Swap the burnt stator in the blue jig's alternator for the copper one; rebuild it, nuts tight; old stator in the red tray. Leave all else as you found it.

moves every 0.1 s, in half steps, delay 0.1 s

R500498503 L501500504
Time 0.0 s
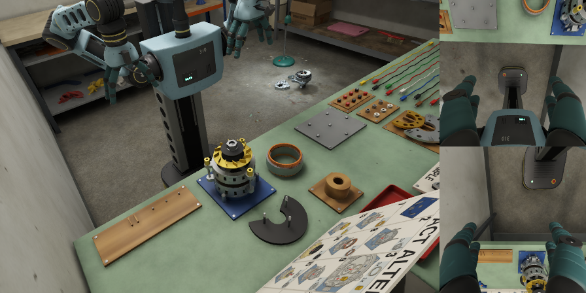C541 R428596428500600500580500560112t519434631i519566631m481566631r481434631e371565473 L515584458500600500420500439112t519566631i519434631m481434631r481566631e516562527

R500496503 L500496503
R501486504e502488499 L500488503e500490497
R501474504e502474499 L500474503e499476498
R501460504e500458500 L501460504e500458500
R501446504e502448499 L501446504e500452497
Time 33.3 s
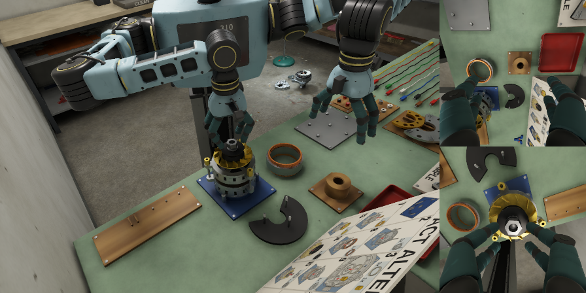C541 R497611384500600501400500491041t519471631i519529631m481529631r481471631e422566383 L559598375500600500558500419108t519562631i519438632m481438632r481562631e604542437

R522498496500654500500
R521498491500654500500
R519500488500654500500
R513500485498654501500
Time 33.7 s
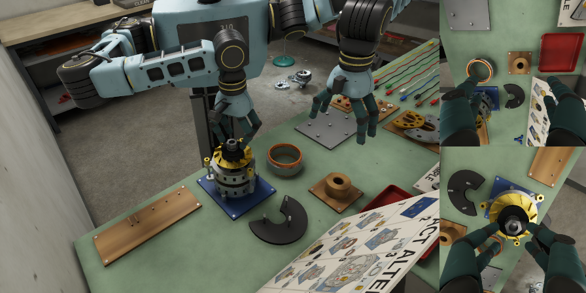C541 R501611383500600501427500568041t519471631i519529631m481529631r481471631e425565382 L559598375500600500558500419108t519562631i519438632m481438632r481562631e604542437

R508498481498654501500
R504498479497654500500
R500498477499654498500t500503500i500497500m500497500r500503500
R494500479499654498500t500510498i500485497m500485497r500515497
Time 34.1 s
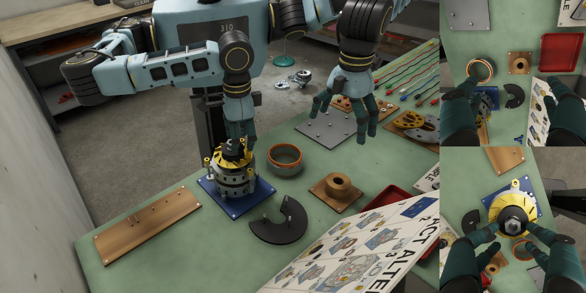C541 R503611379500600500503500600040t519472631i519528631m481528631r481472631e427563382 L559598375500600500558500419108t519562631i519438632m481438632r481562631e604542437

R490500480500648500500t500504500i500496500m500496500r500504500
R489498486500616500500t500511501i500489501m500489501r500511501
R491498492500576500500t500510501i500492501m500491501r500509501
R495498496500536500500t500505499i500493498m500493498r500507498
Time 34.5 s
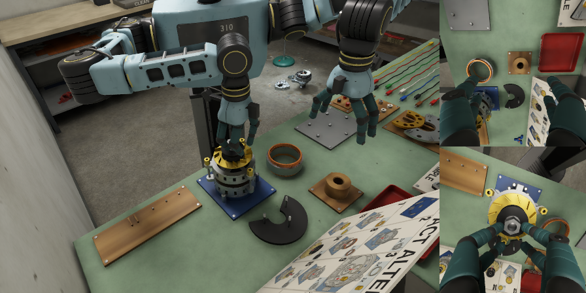C541 R501611376500600500565500576021t519482632i519518632m481517631r481483631e426563382 L559598375500600500558500419108t519562631i519438632m481438632r481562631e604542437

R498500501500510500500t500516492i500473486m500475487r500525487
R500500503500496500500t500529481i500456467m500461470r500539469
R499498506500482500500t500535476i500452457m500461464r500539463
R503496510500444500500m500466467r500535467
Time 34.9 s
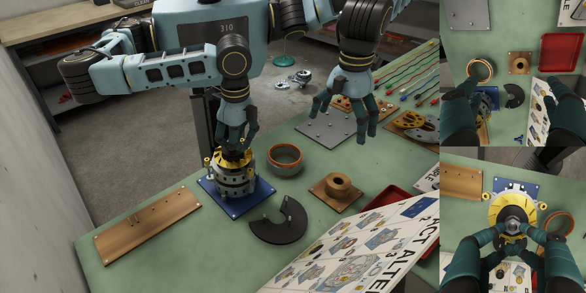C541 R502611376500600500567500574017t519484629i519516630m481505626r481495625e426563382 L559598375500600500558500419108t519562631i519438632m481438632r481562631e604542438

R505496516500400500500t500536476i500450455m500464466r500536466
R505496524500366500500
R502496526500350500500
R496496528500344500500
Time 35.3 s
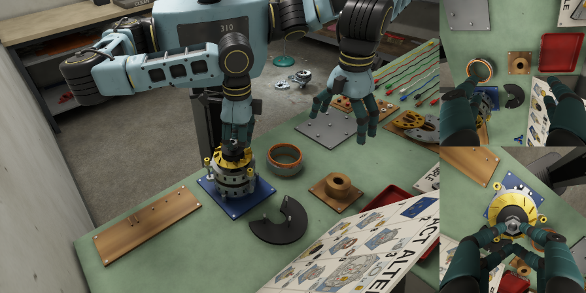C541 R503611379500600500512500599016t519484629i519516630m481504625r481496625e426564382 L559598375500600500558500419108t519562631i519438632m481438632r481562631e604542438

R492496526500344500500
R487496525499344498500
R483496521499342498500
R478496517499342498500
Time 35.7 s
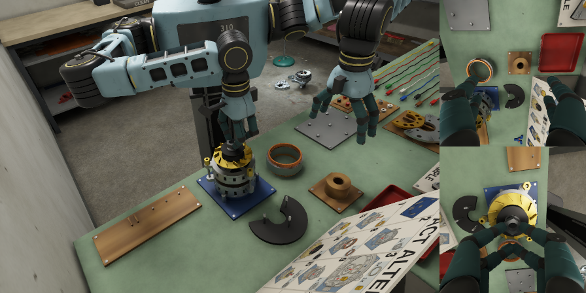C541 R501611383500600500433500574016t519484629i519516630m481504625r481496625e425565382 L559598375500600500558500419108t519562631i519438632m481438632r481562631e604542438

R477496513498342501500
R475496507498342501500
R474496502500342500500
R475496497499342498500
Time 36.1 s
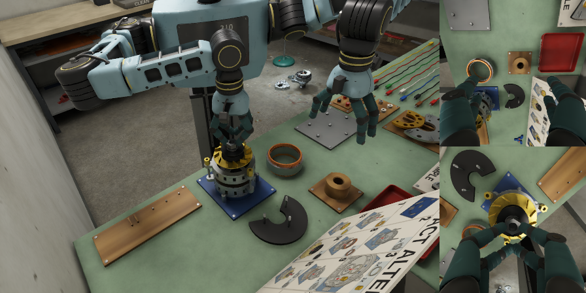C541 R498611384499600500400499496016t519484629i519516630m481504625r481496625e422566383 L559598375500600500558500419108t519562631i519438632m481438632r481562631e604542437

R477496493499342498500
R479496489499342498500
R482496483500342500500
R487496480500342500500
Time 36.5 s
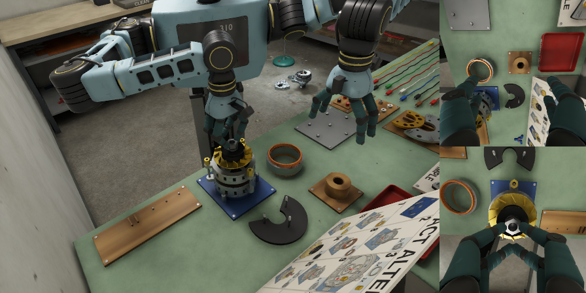C541 R494611382500600500438500422016t519484629i519516630m481504625r481496625e419568383 L559598375500600500558500419108t519562631i519438632m481438632r481562631e604542437

R491496479500342500500
R499496478502342499500
R503496478502342499500t499535477i500450454
R507496480502342499500
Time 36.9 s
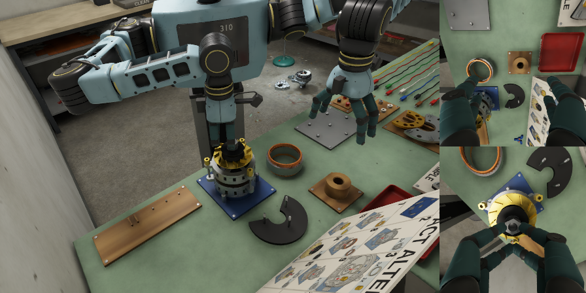C541 R493611378499600500519500402016t519484629i519516630m481504625r481496625e418569383 L559598375500600500558500419108t519562631i519438632m481438632r481562631e604542437

R512496483499342498500
R516496485499342498500
R517496489500350500500
R514496495500390500500
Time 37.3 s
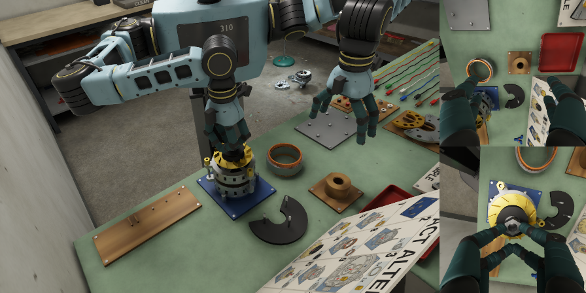C541 R496611375500600500587500450016t517484629i519516630m481504625r481496625e421569383 L559598375500600500558500419108t519562631i519438632m481438632r481562631e604542438

hold
R503496500500474500500
hold
hold
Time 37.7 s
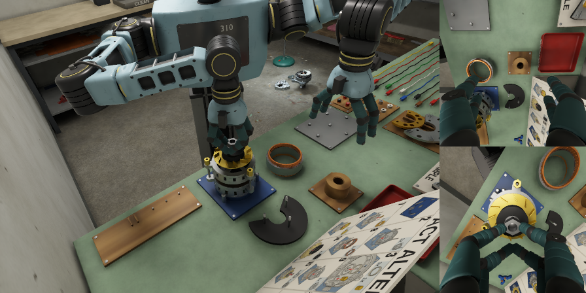C541 R497611375500600500597500476016t517484629i519516630m481504625r481496625e422569382 L559598375500600500558500419108t519562631i519438632m481438632r481562631e604542438

hold
R497496502500504500500t501528485i500457469m500470477r500530477
R497496502500508500500t500510496i500483493m500489494r500512494
R497496502500510500500t500499500i500501500m500501500r500499500
R497498502500512500500t500497500i500503500m500503500r500497500
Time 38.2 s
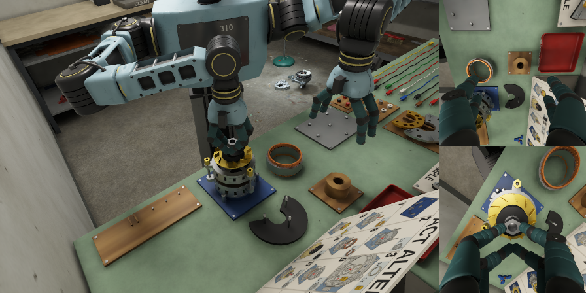C541 R497611375500600500596500474018t518483630i519517631m481505626r481495626e422569382 L559598375500600500558500419108t519562631i519438632m481438632r481562631e604542438

R495498504500512500500t500496500i500505500m500504500r500496500
R495498504500520500500t500489501i500511500m500515503r500485503
R489500506500556500500t501489501i500509500m500517504r500483504
R485500509500598500500t501494501m500516504r500484504
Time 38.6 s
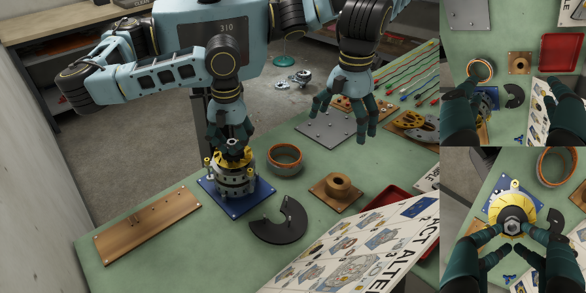C541 R496611375500600500594500465035t518474630i519525631m481515628r481485628e421569383 L559598375500600500558500419108t519562631i519438632m481438632r481562631e604542438

R482500516500630500500t501499500m500510502r500490502
R483498521502644499500m500506501r500494501
R485498524502650499500e484492502 Le498502497
R489498526500652500500
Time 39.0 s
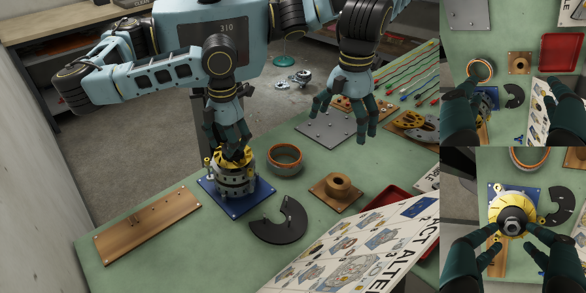C541 R494611377500600500551500414042t519471631i519529631m481527631r481473631e419569383 L559598375500600500558500419108t519562631i519438632m481438632r481562631e604542438

R495500526500654500500
R501500524500654500500m500501500r500499500
R505500524500654500500
R510498523500654500500
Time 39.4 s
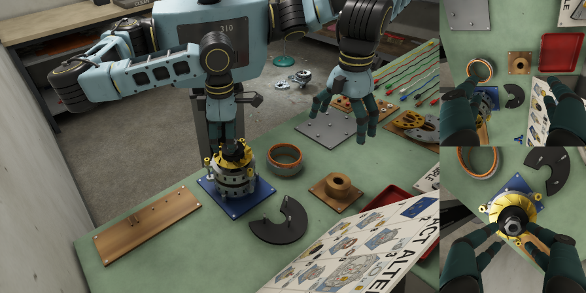C541 R494611381500600500470500405042t519471631i519529631m481528631r481472631e418567383 L559598375500600500558500419108t519562631i519438632m481438632r481562631e604542438

R515498519500654500500
R518498517500654500500
R520500513500654500500
R520500507500654500500
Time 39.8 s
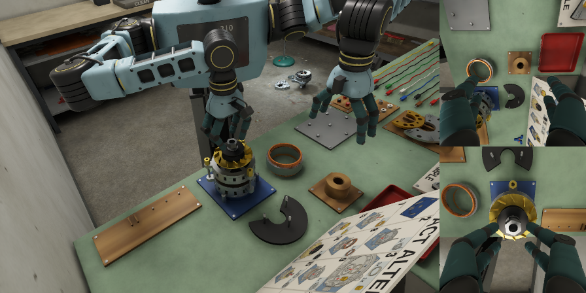C541 R496611384500600500409500459042t519471631i519529631m481529631r481471631e421566383 L559598375500600500558500419108t519562631i519438632m481438632r481562631e604542437

R522500503500654500500
R522498496499654498500
R520498493499654498500
R517498487500654500500
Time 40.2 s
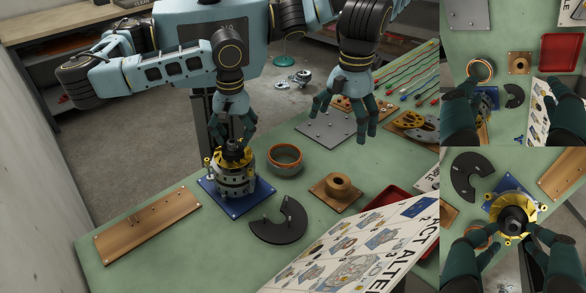C541 R500611384500600500409500541042t519471631i519529631m481529631r481471631e424565382 L559598375500600500558500419108t519562631i519438632m481438632r481562631e604542437

R513498485500654500500
R511500481500654500500
R504500479500652500500
R500500477500652500500t500504500i500497500m500497500r500503500
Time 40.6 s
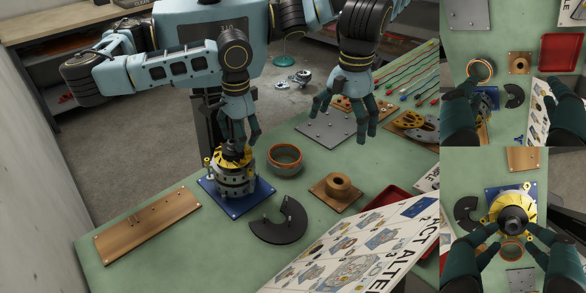C541 R502611381500600500470500595042t519471631i519529631m481529631r481471631e426564382 L559598375500600500558500419108t519562631i519438632m481438632r481562631e604542437

R493498478500654500500t500510498i500485496m500485496r500516496
R490498480500648500500t500504500i500496500m500496500r500504500
R489498486498614501500t500511501i500490501m500490501r500510501
R491498492498574501500t500509501i500492502m500492502r500508502
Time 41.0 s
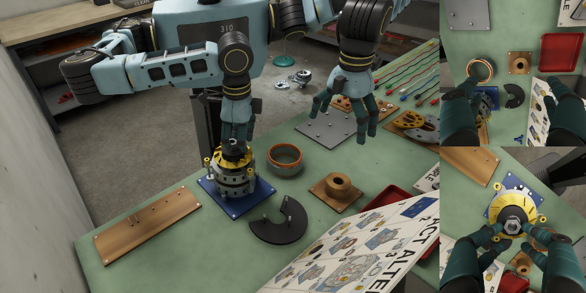C541 R502611377500600500550500587028t519478630i519521630m481521630r481479630e426562383 L559598375500600500558500419108t519562631i519438632m481438632r481562631e604542438

Rt500505500i500496500m500496500r500504500
R498500501499510498500t500513493i500478489m500480490r500521489
R500500503499496498500t500527483i500459471m500463473r500537472
R501500504500482500500t500535475i500451456m500458460r500542460
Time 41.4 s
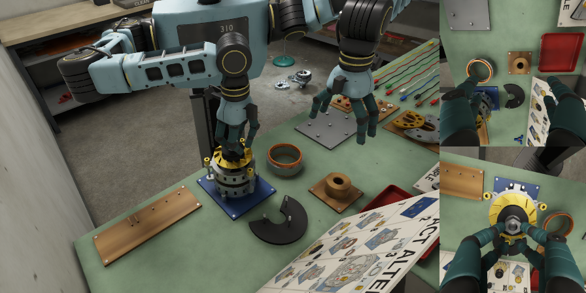C541 R501611376500600500567500574018t519483630i519517630m481507627r481494627e425562383 L559598375500600500558500419108t519562631i519438632m481438632r481562631e604542438

R503498510500444500500t500534477i500453458m500465467r500535467
R505496516500400500500t500536477i500451456m500464466r500536467
R504496522500368500500
R502496526500352500500
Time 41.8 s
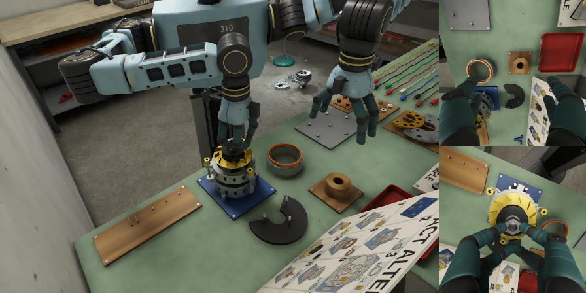C541 R502611378500600500539500592016t519484629i519517630m481505625r481496625e426563382 L559598375500600500558500419108t519562631i519438632m481438632r481562631e604542438

R498496527500346500500
R492496526500344500500
R487496525500342500500
R481496522500342500500
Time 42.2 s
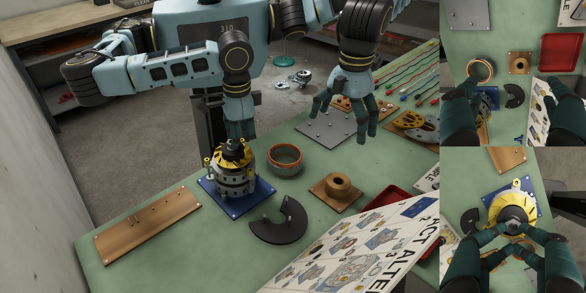C541 R502611382500600501458500591016t519484629i519517630m481505626r481496625e426565382 L559598375500600500558500419108t519562631i519438632m481438632r481562631e604542438

R478494517499342498500
R477494513499344498500
R475494507499344498500
R474494502497344500500
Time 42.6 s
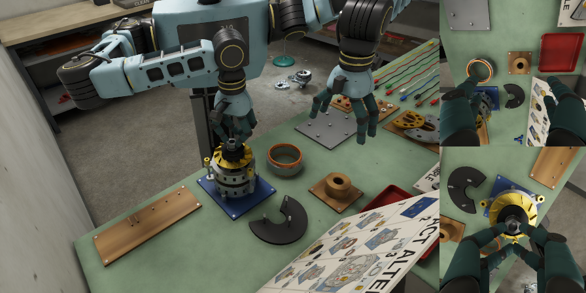C541 R499611384500600501404500527017t519484629i519517630m481505626r481496625e423566382 L559598375500600500558500419108t519562631i519438632m481438632r481562631e604542438

R475494497497342500500
R477494493499342498500
R479494489500342500500
R482494483500342500500
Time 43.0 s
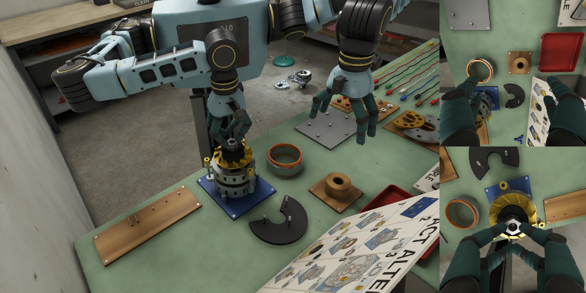C541 R495611383500600501417500445017t519484629i519517630m481505626r481496625e420568383 L559598375500600500558500419108t519562631i519438632m481438632r481562631e604542438

R487494480499344498500
R491494479499344498500t499535478i500451455r500536466
R497494477499344498500
R503494478500342500500
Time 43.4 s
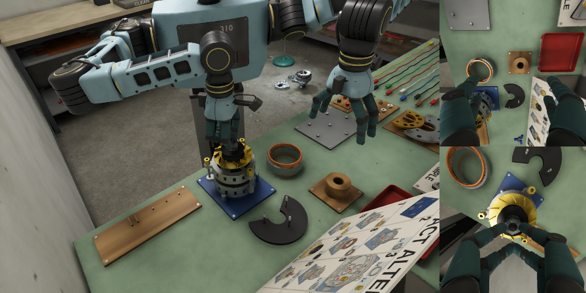C541 R493611380499600500487500401017t518484629i519516630m481505626r481496625e418569383 L559598375500600500558500419108t519562631i519438632m481438632r481562631e604542438

R507494480500342500500
R511494481502342499500
R516496485502342499500
R517498487500352500500
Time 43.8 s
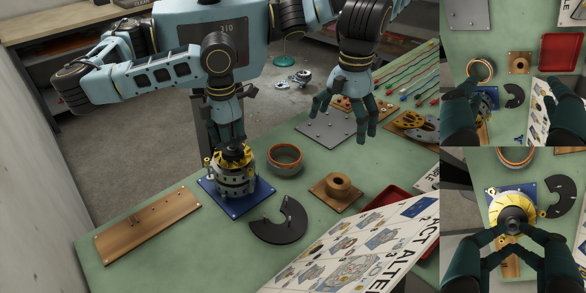C541 R495610376499600500567501426016t518484629i519516630m481505626r481496625e420569383 L559598375500600500558500419108t519562631i519438632m481438632r481562631e604542438

R512498493499392498500
R506498498499438498500
hold
hold
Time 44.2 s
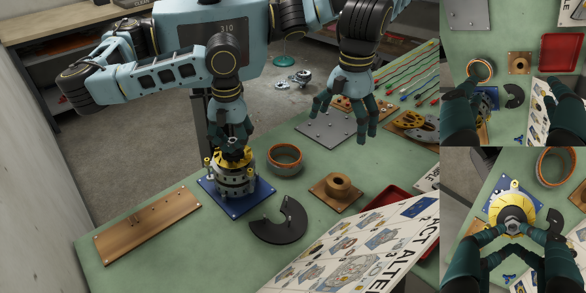C541 R497610375500600500596500474016t518484629i519516630m481505626r481496625e422569382 L559598375500600500558500419108t519562631i519438632m481438632r481562631e604542438

hold
hold
R498484501
R492470499500506500500
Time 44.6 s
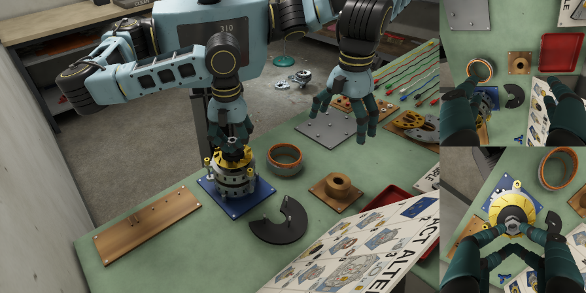C541 R497610375500600500597500476016t518484629i519516630m481505626r481496625e422569382 L559598375500600500558500419108t519562631i519438632m481438632r481562631e604542438

R461466485500536500500t501535478i500451454
R423474468500570500500e433470514
R388484452500604500500e404470523
R369494447500622500500e392474533
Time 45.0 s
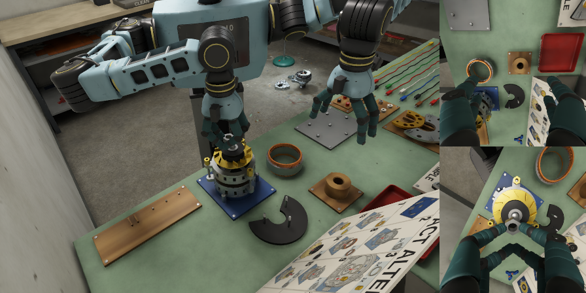C541 R490605372500600500589500455016t518484629i519516630m481505626r481496625e414565384 L560599375500600500558500419108t519562631i519438632m481438632r481562631e604542438

R363498446500632500500
R363502449500636500500
R367504448500638500500
R371512450501638502500
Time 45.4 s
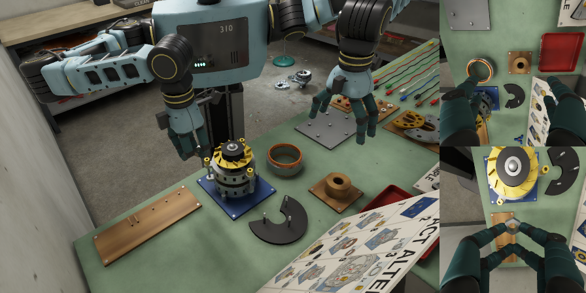C541 R469605363500600500538500407016t518484629i519516630m481505626r481496625e397564391 L559598375500600500558500419108t519562631i519438632m481438632r481562631e604542438

R381538453501632502500
R390568456501622502500
R404598460498610501500
R415618465498598501500 L494500502
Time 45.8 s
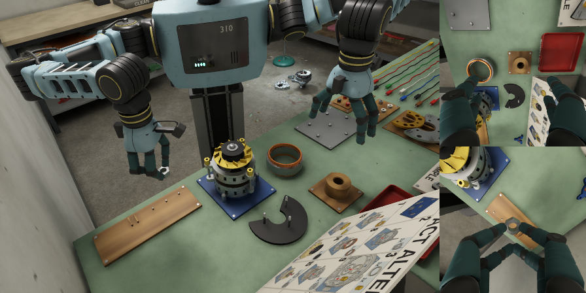C541 R451612355500600501467501405016t518484629i519516630m481505626r481496625e386568397 L559598375500600500558500419108t519562631i519438632m481438632r481562631e604542438

R426628469498588501500 L469502506
R435630471498578501500 L435506510
R451624479498558501500 L400508514
R470610488498538501500t500535479i499451453 L375510518
